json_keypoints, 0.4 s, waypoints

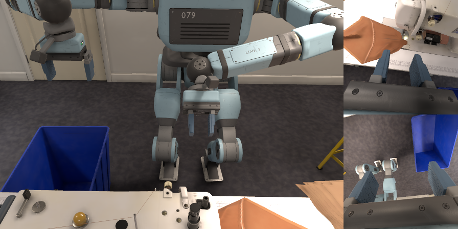R 586 -397 1121, 0 0 -100, 0 -100 0, 94. L 682 -48 1012, 82 0 -57, 0 -100 0, 39. Camera 1215 -118 1467, -80 -1 -60, -2 100 0
{"right": {"points": [585.6, -396.9, 1241.0, 585.6, -340.0, 1121.0, 585.6, -454.0, 1121.0]}, "left": {"points": [583.7, -48.5, 1080.9, 681.9, -77.7, 1011.9, 681.8, -18.7, 1011.9]}}

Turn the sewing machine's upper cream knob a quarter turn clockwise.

{"right": {"points": [585.7, -397.0, 1240.9, 585.7, -340.0, 1120.9, 585.7, -454.0, 1120.9]}, "left": {"points": [632.5, -124.3, 982.8, 751.7, -147.5, 968.6, 751.6, -100.5, 968.7]}}
